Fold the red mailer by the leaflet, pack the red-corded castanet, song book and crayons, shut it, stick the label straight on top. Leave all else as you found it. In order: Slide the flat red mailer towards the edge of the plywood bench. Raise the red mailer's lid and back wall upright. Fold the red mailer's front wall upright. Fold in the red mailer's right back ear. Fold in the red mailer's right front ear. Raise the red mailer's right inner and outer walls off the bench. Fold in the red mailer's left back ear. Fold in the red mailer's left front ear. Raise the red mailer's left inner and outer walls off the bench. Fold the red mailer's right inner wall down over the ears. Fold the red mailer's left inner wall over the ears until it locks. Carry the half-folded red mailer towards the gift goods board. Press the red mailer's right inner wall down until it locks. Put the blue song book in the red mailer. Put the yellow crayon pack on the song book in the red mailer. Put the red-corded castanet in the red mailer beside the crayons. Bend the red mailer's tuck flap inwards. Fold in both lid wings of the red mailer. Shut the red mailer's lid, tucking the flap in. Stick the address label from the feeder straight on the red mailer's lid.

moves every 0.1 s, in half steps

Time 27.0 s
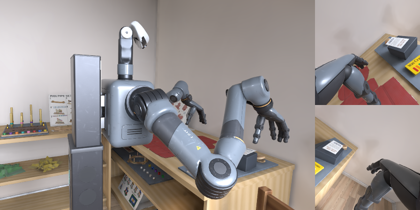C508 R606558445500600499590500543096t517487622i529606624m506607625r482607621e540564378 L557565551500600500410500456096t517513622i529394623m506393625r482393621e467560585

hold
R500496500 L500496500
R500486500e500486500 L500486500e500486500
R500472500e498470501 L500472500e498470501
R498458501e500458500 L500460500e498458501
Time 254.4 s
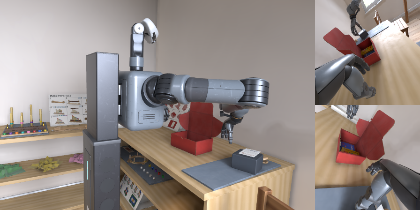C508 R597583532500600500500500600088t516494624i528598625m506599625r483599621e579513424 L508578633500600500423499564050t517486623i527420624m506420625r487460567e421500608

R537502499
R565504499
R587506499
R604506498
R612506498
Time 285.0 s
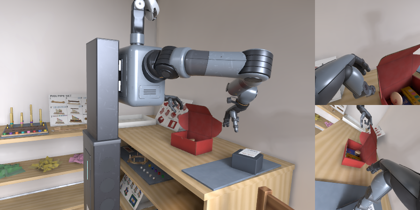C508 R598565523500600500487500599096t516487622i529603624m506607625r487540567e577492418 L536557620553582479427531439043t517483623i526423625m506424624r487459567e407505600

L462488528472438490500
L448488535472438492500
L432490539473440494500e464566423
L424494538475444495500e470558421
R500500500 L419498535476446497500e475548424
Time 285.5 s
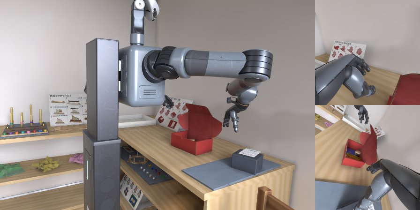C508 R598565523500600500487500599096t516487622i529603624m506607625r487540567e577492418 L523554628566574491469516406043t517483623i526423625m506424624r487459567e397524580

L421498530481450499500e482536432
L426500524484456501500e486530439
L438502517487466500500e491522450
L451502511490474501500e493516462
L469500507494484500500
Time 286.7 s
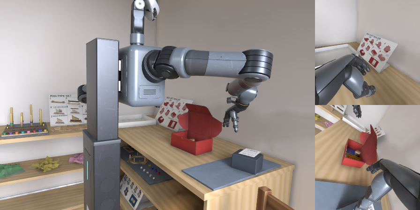C508 R598565523500600500487500599096t516487622i529603624m506607625r487540567e577492418 L500554636568573508514498401043t517483623i526423625m506424624r487459567e393531563

R494500508499508504500
R490500516500514508500e501516504
R485498521502520512500e499532502
R483498526502526514500e497540503
R485494532503532516500e497540505
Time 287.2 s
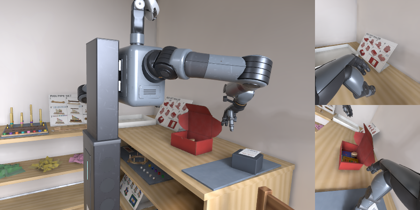C508 R595565527493600501499499600096t516487622i529603624m506607625r487540567e577497419 L500554636568573508514498401043t517483623i526423625m506424624r487459567e393531563

R485490534506538519500e495544504
R488486537509544522500e492548502
R492480536510548526500e488554502 L500498500
R497476532512552528500e483560499
R504472528517556528500e478558496
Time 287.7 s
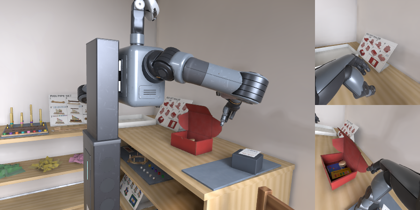C508 R592560537474595516543496590096t516487622i529603624m506607625r487540567e574511420 L500554636568573508514498401043t517483623i526423625m506424624r487459567e393532564

R511470524519558528500e475556495
R520468517521556527500e474554495
R524470510521552527500e471552494
R526472503520548525500
R526474496520544523500
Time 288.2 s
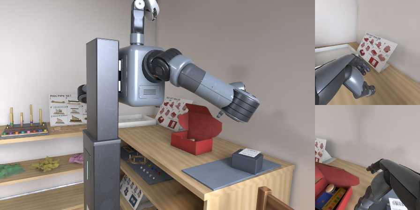C508 R596552542467583545579498561096t516487622i529603624m506607625r487540567e567524418 L500554636568573508514498401043t517483623i526423625m506424624r487459567e393531563

R525476493516538520500
R521482494513528515500
R515488495509518508500
R508496498505510503500
hold
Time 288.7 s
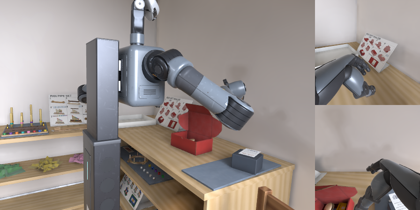C508 R602547541471572564593504537096t516487622i529603624m506607625r487540567e563529417 L500554636568573508514498401043t517483623i526423625m506424624r487459567e393531563

hold
hold
R499504504t500502501i500501500m500499500 L515506487t500501500m500499500
R497510509t500506502i500498501m500497501r500500498 L533514471t500502500i500498500m500498500
R496516514500498500500t500504501i500499500m500496500r500500499 L553526453
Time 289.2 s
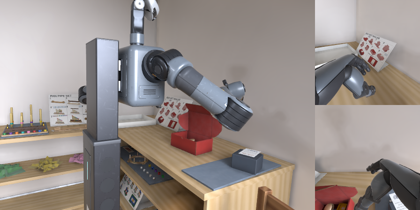C508 R601548542472572564593504537096t517489622i529603624m506606625r487540567e563530418 L503555633568573508514498401044t517483623i526423625m506423624r487459567e395534564

R494520516t500504501i500498501m500498500 L568532440t500503500i500497500m500497500e540542507
R493520519500498500500t500503501r500500501 L575536431e547544509
R492522521500496500500t500505500i500498499m500496499 L575536431500502500500t500503500i500498500m500498500e552548505
R494522521 L576534433i500498500m500498500e557548504
R493522519500498500500t500504500i500497499m500495500 L577530437t500501500i500499500m500499500e564546504
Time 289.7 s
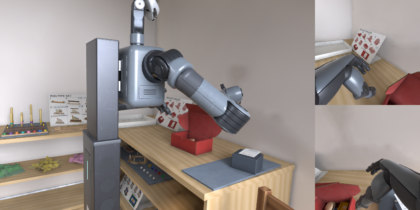C508 R600553547470572563592504539088t517495624i528598625m506601624r487540567e563534422 L521563618568573508514498401050t517487623i527420625m506420624r487459567e408547565

R493520519500498500500t500504500i500496500m500494501 L571522451e562540506
R491520519t500505500i500495500m500494500 L564516468t500497500i500503500m500503500
R492520521502498499500i499495500m500495500 L548518486t500496500i500501500m500501500
R492522521502496499500t500505500i500495500m500495500 L532524497t501492500i500503500m500503500r500500498
R491522519t500505500i500495500m500495500 L521522502t500500501i500501500m500501500r500501500
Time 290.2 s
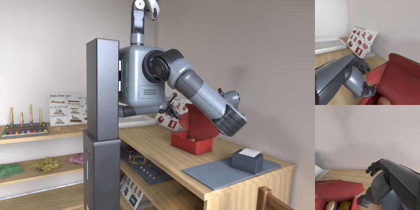C508 R598559553468571563591504542073t517502624i528591625m506593625r487540567e562537427 L538570609567573508514498401046t517483623i526421625m506421624r487459566e422554566

R493522519500498500500t500505500i500495500m500495500 L515514502t500496500i500503500m500503500r500500499
R493520519500498500500t500504500i500495500m500495500 L506506500t500499500r500500501
R493522519t500504500i500495500m500495500 Lt500495500i500505500m500505500
R490522522500498500500t500504500i500495500m500495500 Lt500496500i500505500m500505500
R490522522t500504500i500495500m500495500 Lt500496500i500505500m500505500
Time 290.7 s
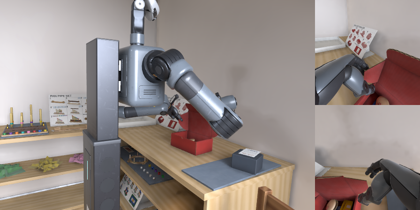C508 R596565557467571562590504543060t517508624i527584625m506586625r487540567e561540432 L540572609568573508514498401038t517480624i526425625m506425624r487460566e424555566

R488522522t500504500i500495500m500495500 Lt500496500i500505500m500505500
R489524520t500504500i500495500m500495500 Lt500496500i500505500m500505500
R490520516t500504500i500496500m500495500 Lt500496500i500505500m500505500
R493514511t500504500m500496500 Lt500496500i500505500m500505500
R495506506t499500500m500499500 Lt500499500i500501500m500501500
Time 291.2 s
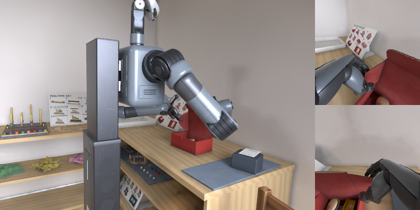C508 R593570563467571562590504544047t517514624i526577625m506578625r487540567e559544436 L540572609568573508514498401025t517474624i525432625m506433624r487460566e424555566

Rt500505500i500497500m500498500r500500499 Lt500495499i500503499m500502499r500500499
Rt500501500i500499500m500499500r500501500 Lt501489497i500505498m500505498r500500497
R502500499t500504500i500498500m500498500r500500499
Rt500508499i500495499m500495499r500500498 Lt501489497i500506499m500505499r500500497
R500500500t500501500i500499500m500499500r500500501 Lt500492498i500505499m500504499r500500497
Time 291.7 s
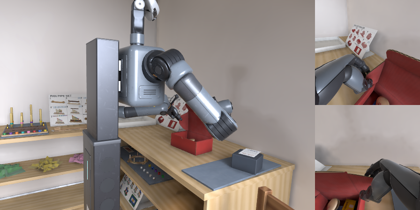C508 R593571563467571562590504544039t517519624i526574625m506575624r487540566e559544437 L540572609568573508514498401007t518462621i525438623m506439623r487460563e424555566

Rt500505499i500497499m500497499r500500501 Lr500500497
Rt500499500i500501500m500500501 Lt500495499i500504499m500503499r500500497
Li500505499m500503500r500500497
Rt500501501i500499501m500499501
Rt500502500i500500501m500499499 Lt501495499i499506499m500503500r500499498
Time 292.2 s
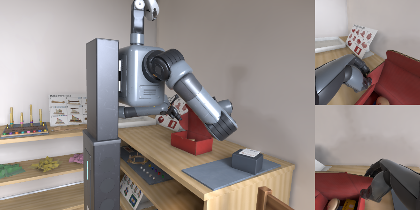C508 R593571563467571562590504544035t517521624i526572625m506573625r487540567e559544437 L540572609568573508514498401001t518459621i525440623m506443622r487459559e424555566

Rt500508499i500497500m500496499r500500498 Lt501494498i499506499r500499498
Rt500501500i500499500m500499500r500500501 Li499506499
Rt500505499i500497499m500497499r500500499 Lt501493497i499507498m500503499r500499499
Rt500499500i500498500m500499500r500500501 Lt501492498
Rt500501500i500499500 Lr500499499
Rt500505499i500497500m500497500r500500499
Rt500499501i500499500m500499501r500500501 Lt501491497i499508498m500503499
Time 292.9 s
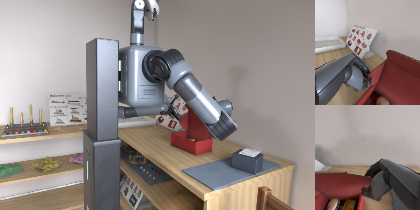C508 R593571563467571562590504544026t517527623i526569624m506569624r487540566e559544437 L540572609568573508514498401000t518459622i525441624m506445623r486457556e424555566

Rt500501500i500498500m500499500r500500501 Lm500504499
Rt501506499i500496499m500497499r500500498
Rt500502500i500496500m500496500r500499500
Rt500502500i500499500m500498500r500500499
Rt500506499i500497500m500496499r500500498
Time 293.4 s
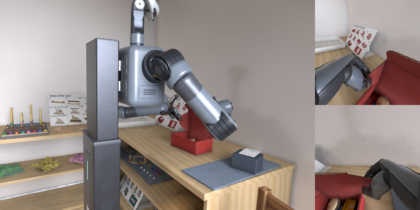C508 R593571563467571562590504544018t517530623i525565624m506565624r487540566e559544437 L540572609568573508514498401000t518459622i525442624m506445623r486457556e424555566

Rt501513496i500494498m500493497r500500497 Lt501490496i499508497m500504498
Rm500493498r500500497
Rt500506498i500497499m500496499r500500497
Rt500503500i500498500m500498500r500500497
Rt500504499m500497499r500500497
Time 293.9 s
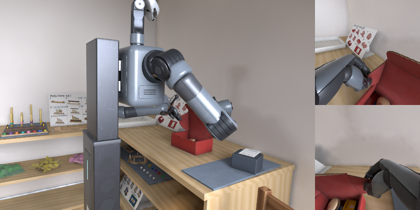C508 R593571563467571562590504544002t518541620i525559623m506560623r487540561e559544437 L540572609568573508514498401000t518459622i524442624m506445623r486457556e424555566

Rt501505499i500497500m500496499r500500497
Rt501505499m500495499
Rt501505499i500498500r500501498
Rt501506498i500497499m500494498
R496502499500506500500t501507498r500501499
R491502497500512500500m500494498r500501499 L501500498
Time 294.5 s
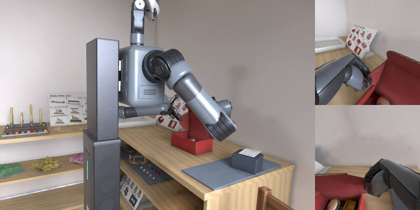C508 R592571563469571563591503541000t518541621i524556623m506559623r487541557e558544437 L540572609568573508514498401000t518459622i524442624m506445623r486457556e424555566

R483504493498522501500i500498500r500501499
R477504492498530501500r500501499 L501500498
R470506492498534499500i500497500m500493498e443542513 L501500498
R469506493498538499500t501507498i500496499r500501500e441538518 L503500497
R467506495500540500500e439538527 L503500495
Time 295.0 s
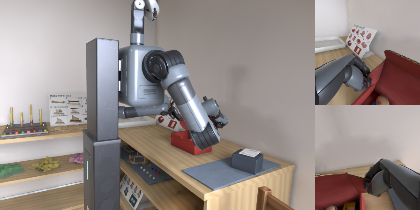C508 R587571560489572568599503512000t518542621i524556623m506559624r486543556e546554439 L540572608568573508514498401000t518459622i525442624m506445623r486457556e424555566

R466508500500538500500t501508497m500492497e441534532 L503500495
R464508505498538501500e445528540 L503500495
R462508507498538501500e451522544 L505498494
R462508512498536501500t501508497i500496499e458518548 L505498494
R463508515498534499500e476508547 L503498495
